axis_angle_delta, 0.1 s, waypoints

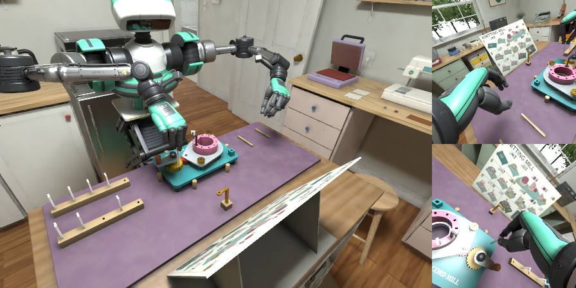R 518 -127 169, 2 3 -100, 99 13 3, 0, tips 15 38 125, 16 53 126, 6 45 64, -10 42 57, -22 41 52. L 519 253 177, 1 -47 -88, -88 41 -23, 31, tips 15 -24 124, 23 -69 125, 6 -70 125, -10 -40 66, -22 -39 60. Base. Camera 1005 -380 558, -64 52 -57, 61 79 4

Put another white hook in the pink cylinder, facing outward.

right position: -0.4 5.5 1.5; rotation: 0.00 -0.01 -1.00 31.8; thumb: 0.2 1.0 -0.3; index: 0.2 -1.0 -0.4; middle: 0.0 0.0 0.0; ring: 0.0 0.0 0.0; little: 0.1 -0.1 0.1
left position: 0.0 0.0 0.0; rotation: -0.83 -0.56 0.05 0.1; gripper: 3.1; thumb: 0.0 0.0 0.0; index: 0.0 -0.1 0.0; middle: 0.0 -0.1 0.0; ring: 0.0 -0.1 0.0; little: 0.0 0.0 0.0
base: 0.0 0.0 0.0
